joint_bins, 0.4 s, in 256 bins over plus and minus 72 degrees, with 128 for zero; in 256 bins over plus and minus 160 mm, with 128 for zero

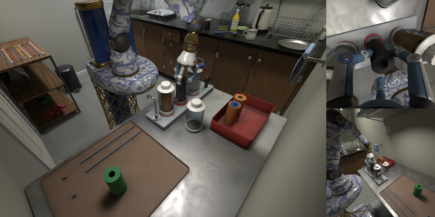R joints -6 19 18 118 -22 54 169, 415 81 156, -4 -24 -97, -66 -72 21, 43, tips 0 -29 146, 25 15 146, -27 16 146. Torso joints 578. Base. Camera 818 -453 582, -53 52 -67, 73 69 -4

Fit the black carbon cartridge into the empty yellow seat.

127 132 127 130 126 123 130 51 128 128 128 128 128 128 128 128 128 128 128 128 128
